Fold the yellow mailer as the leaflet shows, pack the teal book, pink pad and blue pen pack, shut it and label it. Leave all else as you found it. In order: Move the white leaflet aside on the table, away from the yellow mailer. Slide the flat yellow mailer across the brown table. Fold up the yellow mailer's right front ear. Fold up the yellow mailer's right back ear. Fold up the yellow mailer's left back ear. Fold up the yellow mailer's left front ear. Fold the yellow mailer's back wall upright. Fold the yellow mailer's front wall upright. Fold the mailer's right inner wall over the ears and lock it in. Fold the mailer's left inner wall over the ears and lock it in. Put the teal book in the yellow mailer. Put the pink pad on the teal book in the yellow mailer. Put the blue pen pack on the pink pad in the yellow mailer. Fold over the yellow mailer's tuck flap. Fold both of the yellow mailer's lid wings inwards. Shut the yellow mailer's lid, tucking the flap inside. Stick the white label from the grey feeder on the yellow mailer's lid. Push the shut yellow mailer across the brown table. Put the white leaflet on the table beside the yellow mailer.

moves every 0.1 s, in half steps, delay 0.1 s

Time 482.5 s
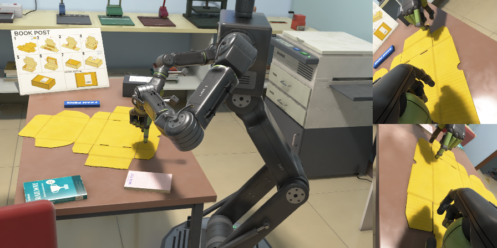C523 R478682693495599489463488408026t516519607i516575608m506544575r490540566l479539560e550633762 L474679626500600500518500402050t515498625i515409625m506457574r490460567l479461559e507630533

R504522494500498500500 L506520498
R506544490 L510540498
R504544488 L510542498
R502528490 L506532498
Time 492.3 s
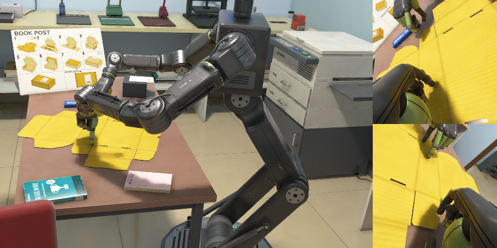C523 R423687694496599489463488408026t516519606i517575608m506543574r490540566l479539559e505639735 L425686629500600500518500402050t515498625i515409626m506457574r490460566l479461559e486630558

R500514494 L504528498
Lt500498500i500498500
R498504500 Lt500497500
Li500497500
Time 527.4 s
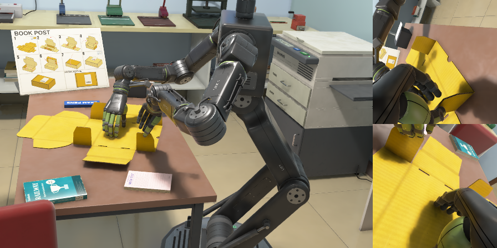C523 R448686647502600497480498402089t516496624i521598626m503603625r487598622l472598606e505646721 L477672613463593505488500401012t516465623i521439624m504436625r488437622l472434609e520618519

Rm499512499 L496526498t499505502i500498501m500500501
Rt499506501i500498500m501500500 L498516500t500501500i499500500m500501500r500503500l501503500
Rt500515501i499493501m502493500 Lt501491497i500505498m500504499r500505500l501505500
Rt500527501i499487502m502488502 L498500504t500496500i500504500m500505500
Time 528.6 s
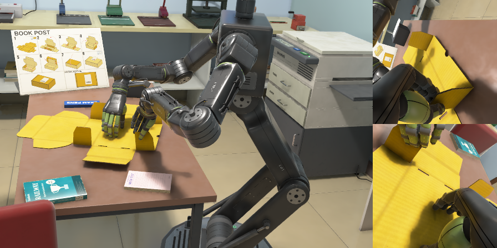C523 R447686647504600499480500402073t515508625i521590626m503602625r487598622l472598606e503646720 L472674614467594504488500401000t516462625i521447626m504447626r488449622l472447609e517621522

Rt500492499i500506499 L464494505500500494500t503468483i499516492m500507495r500504498
Rt500491499i500507499m500497500 L462496504500500494500m501509495
Rt500491499 L462500504498500496500t501472486i496517492m501510495l500501500
L462506504498498496500t497471486
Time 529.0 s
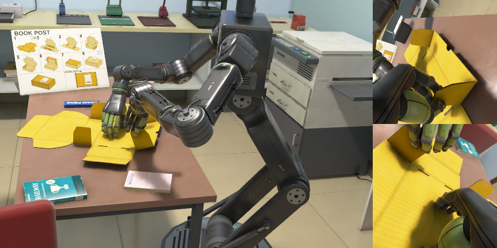C523 R447686646503600499480500402076t514506625i521596626m503600624r487598622l472598606e503646720 L466673615472596504487501401000t521459623i529447625m504447625r488453620l472448609e512622525

Rt501491500i500501500 L462512502498500496500t496471485i490517492r500501500
L462516502498500494500
L466520501498500496500
Rt501490499 L468524501498500496500
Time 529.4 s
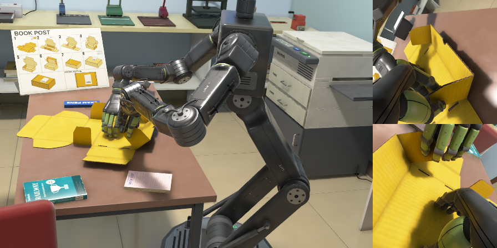C523 R447686646503600500480501402077t514507626i521597626m503600624r487598622l472598606e503645720 L460675615476597504488501401000t520459624i528447625m504447625r488454620l472449609e508624528

L472526501498500496500i491518491r501501500
L474528499498500496500
L478524501498500498500
L484516501m501511494
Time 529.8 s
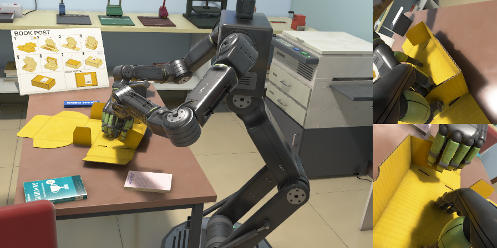C523 R447686646504600500480501402077t514507626i521597626m503600624r487598622l472598606e503645720 L455679615481598503488501401000t517458623i524446625m504446626r489455620l472449609e504626532

hold
hold
hold
Lt500473486m500512493
Lt500482492i497513494m500508496
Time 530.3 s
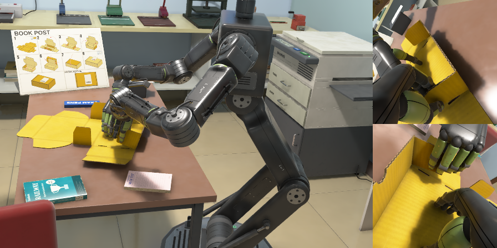C523 R447686646504600500480501402078t514506626i521597626m503600624r487598622l472598606e503645720 L455680616481598503488501401000t517458623i524446625m504446626r489455620l472449609e504626533

Lt500496498i499503499m501502499
L496502500t500501500i500498500m501498500r500498500l500498500
Lt500503500i501496500m500496500r500496500l500496500
Lt500501500i500499500m500498500r500498500l500498500
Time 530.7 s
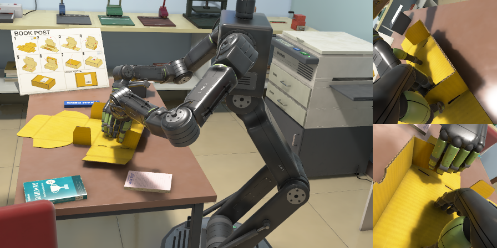C523 R447686646504600500479501402078t515505626i521597626m503600624r487598622l472598606e503645720 L454680615480598503488500401000t517460623i524445625m504445626r489454620l472449609e504626533

L500500502t500502500i500498500m501496500r500496500l500496500
L498496502t499509500i499492500m500491499r500489500l500489500
L486490501500496500500t498510501i498492500r499484502
L472486501500494500500t498509501i498493500r499486502
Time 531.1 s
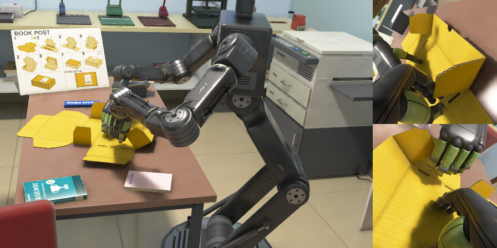C523 R447686646504600500480500402079t515504626i521597626m503599624r487598622l472598606e503646720 L454680615480598503488500401008t517463623i524441625m505440626r489448620l472443609e504626532

L462484504500492500500r499492501l500494500e480490509
L456482504500492500500t499503500i499498500m500499500r500496500l500495500
L452480502500492500500r500498500
L458482502500492500500t500501500
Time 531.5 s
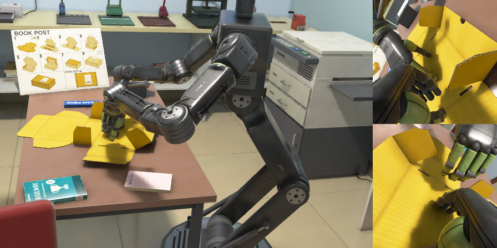C523 R447686646504600500480500402079t515504626i521597626m503599624r487598622l472598606e503645720 L446677615480598502493500400023t515472624i521434625m504434625r488434621l472433609e500625534

L476488501
hold
hold
hold
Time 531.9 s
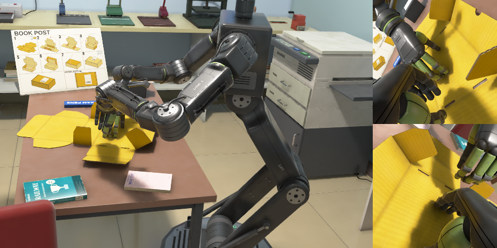C523 R447686646504600500480500402080t515503626i521597626m503599624r487598622l472598606e503645720 L441674615480598501497500400025t515473624i521433625m504434625r488433622l472431609e498624536

hold
L502500502
L504500504
hold
hold
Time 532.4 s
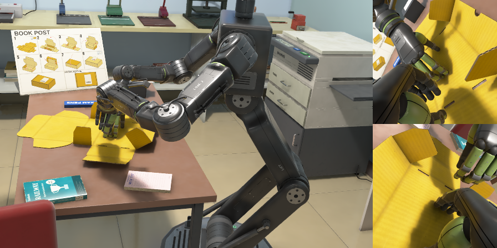C523 R447686646504600500480500402080t515503625i521597626m503599624r487598622l472598606e503645720 L441674615479598501497500400025t515473624i521433625m504434625r488433622l472431609e498624536

hold
L478500505t500498500r500501500
L456502506t501493499i500503500m500501500r500502500l500502500
L444500508t500495499i500502500
L444500508t501488497i500506499m500503499r500502500
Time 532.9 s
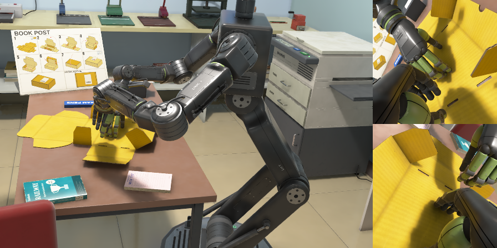C523 R447686646503600500480500402080t515502625i521597626m503599624r487598622l472598606e503645720 L437675616480598501497500400022t515471624i521434625m504434625r488434622l472432609e496625539

L446502508t500499500i500501500m500501500
L446502506t501492498i500505499m500502500r500502500l501502500
L448502506t500503501i499500500m500500501
L450500506t500493498i500505499m500502499r500503500l500503500
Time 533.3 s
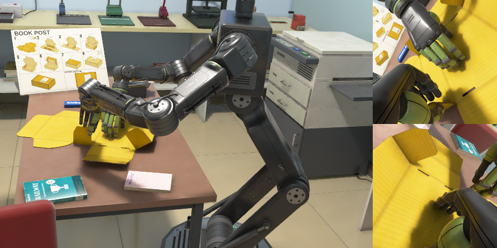C523 R447686646503600500480500402081t515502625i521597626m503599624r487598622l472598606e503645720 L424675617480598501496500400009t516462622i521439625m504436625r488436622l472434609e488625548

L470500507t499503501i500499500m500501500
L490498504t500493498i500504499m500503499r500504500l500504500
L500500504t502484494i500509497m500505498
Lt502481492i500511497m500506498r500503500l500503500
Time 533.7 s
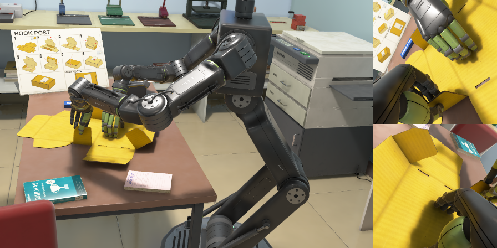C523 R447686646504600499480500402081t515502625i521597626m504599624r487598622l472598606e503645720 L418676618480598501496500400007t515461622i521441624m504438625r488439622l472437609e486625552

L502498506t502482491i499511496m500505498
Lt502482490i499513494m500505498r500505498
Lt503480490i499515494m500506498l500502500
L502498504500500502500
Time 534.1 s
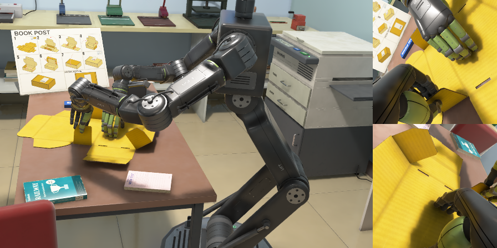C523 R447686647504600499480500402081t515501625i521597626m504599624r487598622l472598606e503646720 L418676618479598501496500400000t516455620i521443624m504441623r488441622l472440609e485625552

L512494504500500504500m501506498l500502500
L522490501498500508500t503479490i499515494m501507498l500502500
L528488499498500510500i499516494
L532490499500500510500
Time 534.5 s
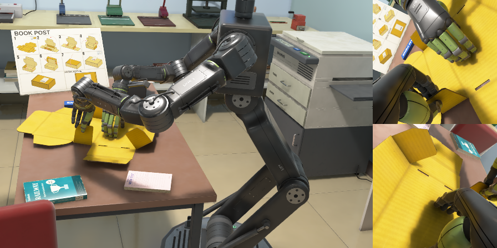C523 R447686647504600499480500402082t515501625i521597626m504598624r487598622l472598606e503646720 L421674619475597501496500400000t516456621i521444624m504442624r487443621l472443609e488625548

L534494501500500508500t503477488i499517493m500507498r501502499l501502500
L534496501500500508500
L536498501500500508500t503475487i498517492m500507497r500501500l500502500
L536500501500500506500
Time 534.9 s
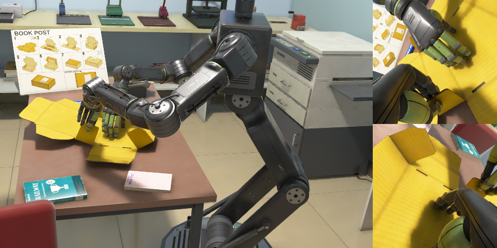C523 R448686647504600499480500402083t515499625i521597626m505598623r487598622l472598606e504646720 L425673618468595501496500400000t515456622i522444625m504443624r488443620l473444610e492626543

L536504501498500506500
L536506501498500508500
L536510501500500508500t507475487i503518492e523498477
L536514499500502506500
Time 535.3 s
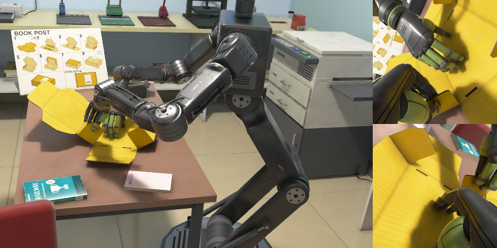C523 R448686647504600499480500402083t515499625i521597626m505598623r487598622l472598606e504646720 L431673618461592501497500400000t512456621i516444624m504443624r487443621l472446609e497626539

L534518499500502506500
L534522501498500506500
L532526499498500506500
L528530499498500506500
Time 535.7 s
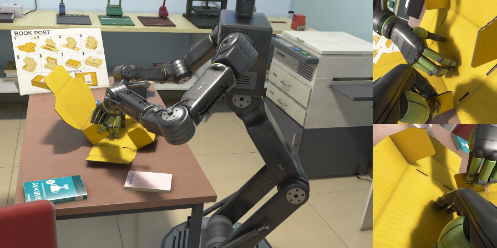C523 R448686647504600499480500402083t515499625i521597626m505598623r487598622l472598606e504646720 L437675618453588502496500400000t513456621i516444625m504444623r487443621l472446609e503627534

L524532497498500504500
L518534497498500502500
L512536498498500500500t508475487i504519491m501506498r500501500
L506536498498498500500
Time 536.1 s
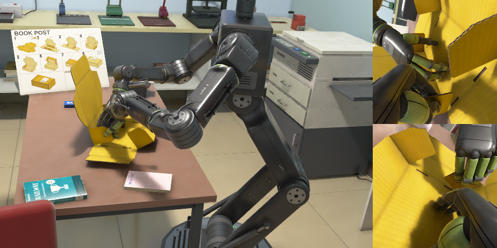C523 R448686647503600499480500402083t514500625i521597626m505598624r487598622l472598606e504646720 L441678618449586503496501400000t513456621i516444625m504444623r487443621l472446609e506628532

L500530498l500502499
hold
hold
hold
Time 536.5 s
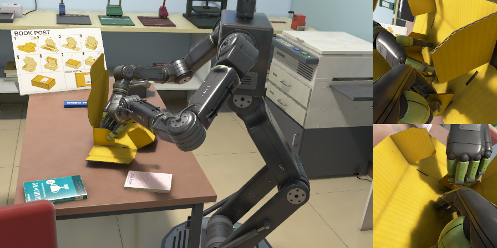C523 R448686647503600499480500402083t514500625i521597626m504598624r487598622l472598606e504646720 L443681618448585503496501400000t515456622i516444624m504444623r487444621l472446609e508629532

R505522514
R507512516504498496500t501495500i500501500m500501502r500501500 Lt505475487i503520491l499501500
R507502514t501495500i500502500m500500502r500502500l500502499 Lr501503499
R504492510504498496500t500504499i500495499m501490501r500494500l500495502 L492514494
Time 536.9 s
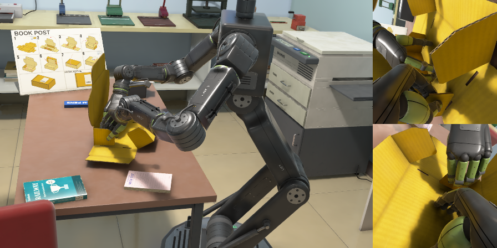C523 R448686648503600499481500402088t515497625i521598626m503602624r487598622l472598606e504646721 L443681618448585503496501400000t516455622i519444625m504444624r487444621l472446609e508629532

R504474506t500509500i500489500m501486501r500488500l500489504 Lt501476487i496517492l499500500
R502454502t500508499i500490499m500487500r500488500l500489503
R500446502t500509499i500489500m500488500r500488500l500488501 Lt500475487r500501500l501500500
R502448502t500509499i500488500m500488500r500488500 Lt502476488i501521491l502501500
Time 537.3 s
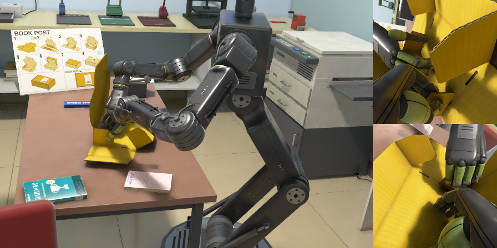C523 R449681649505600501481502402071t515503625i521589625m504590625r487588622l473585610e503644722 L442681618448586503496501400000t517455622i519443625m504444624r488445621l471446609e508629532

R508456506500498502500t500511500i500488500m500488500r500488500
R512460512500498504500t500512500i500488500m500488500r500488500l500494499
R515464515500498504500t500511500i500493500m500490500r500495500l500492499
R517466515500496506500t500510500i500495500m500495500r500495500l500497500
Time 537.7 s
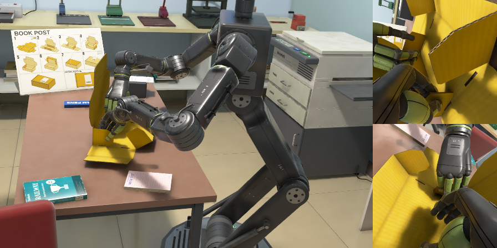C523 R450671650503600501482502402044t515516624i521574625m504574625r487573622l473577610e501641725 L442681618448586503496501400000t516455622i519443625m504444624r488444621l472446610e508629532

R523474521500494510500t500504500i500497500l500497500
R529484529500494512500t501516496i500489497m500495498
R533490535500494512500t500504499i500497499m500498499
R533490535500492512500t501514496i500494498m500496499
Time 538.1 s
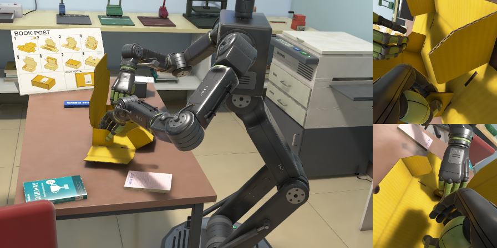C523 R455666656495600501486501401020t515531623i521564624m504567624r487568622l473571609e506641733 L442681618448586503496501400000t516455622i519443625m504444624r488444621l472446610e508629532

R535490535501492514500t500499501i500502501m500501501 Lt502477488i501522490m500507497r500502499l499500500
R536492537501492516500t501507499i500496500m500498500
R538494539501492514500t499490503i500505502m500502501
R536494539501492514500
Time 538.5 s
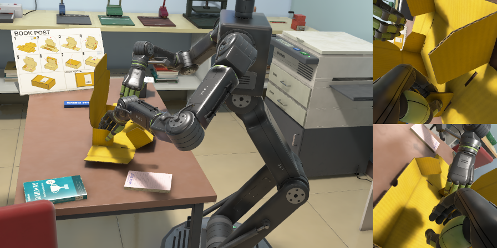C523 R461664662486599501491500400015t516535622i521563624m504566624r487568622l473571609e512641740 L442681618448586503496501400000t516455622i519443625m504444624r488445621l471446610e508629532

R536494537501492514500
R536494537501492516500 Lr500501500l501501499
R537494537501492516500
R535494535501492514500
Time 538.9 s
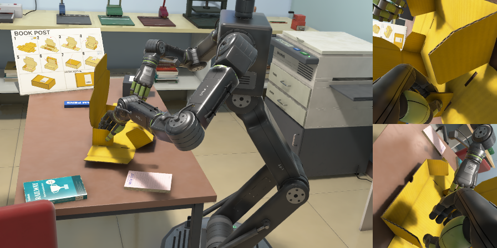C523 R468663671474597500497499400026t515526624i521567626m504567625r487568622l473571609e522638750 L442681618448586503496501400000t516455622i519443625m504444624r488445621l471446609e508629532

R521496521
R506498508502498502500
hold
hold
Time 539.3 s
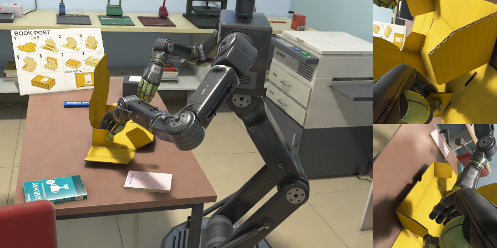C523 R473662676468595500501500400027t515526625i521568626m504568625r487568622l473571609e529635756 L442681618448586502496500400000t516455622i519443625m504444624r488445621l472446609e508629532

R498514498t500502500i500499500r500498500l500498500
R496528500t501508499i500496499m500499500r500496500l500496500 Lt501477488i501522489r500502499l499500500
R494534500t500504500i500496500m500496500l500496500
R494532500t501509498i500496499m500498500r500496500l500496500
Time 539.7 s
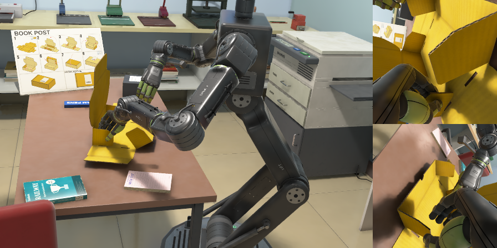C523 R472665675468595500501500400023t515528624i521566625m504567625r487566622l473569609e529636756 L442681618448586503496501400000t516455622i519443625m504444624r488445621l472446609e508629532

R494532498500498500500t500501500i500497500m500496500l500497500 Lr500501500l502501500
R494530498t500505498i500497499m500499499r500496500l500496500
R496518496t501513496i500493498m500496499
R498504494t499501501i501497501m500496501r500495500l500495500 Lr500502500l499501500
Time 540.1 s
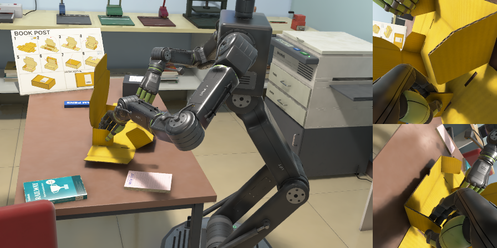C523 R470672675468595500502500400011t515536623i520561624m504563624r487561622l472563609e531638754 L442681618448586503496501400000t516455622i519443625m504444624r487445621l472446609e508629532

R500498494t499497502m500497501
R500498494t499491502i500505501m500496500r500494500l500494500
R500498494t500494501m500495500r500494500l500494500 Lr501503499l500499500
R498498494m500495500r500494500l500495500
